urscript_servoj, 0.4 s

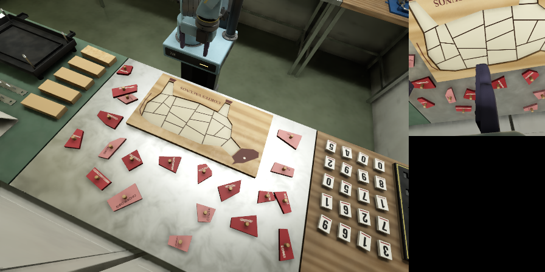R joints -26 12 3 109 -20 69 10, 429 202 271, 0 0 -100, 0 100 0, 72. Torso joints 497. Base. Camera 960 373 697, -48 -10 -87, -38 92 10
servoj([-0.4621, 0.2142, 0.0453, 1.8970, -0.3450, 1.2121, 0.1788])
rq_move(0)
set_torso([0.497])
set_base([0.000, 0.000, 0.0000])

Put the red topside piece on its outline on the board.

servoj([-0.4641, 0.2141, 0.0448, 1.8965, -0.3445, 1.2112, 0.1805])
set_torso([0.453])
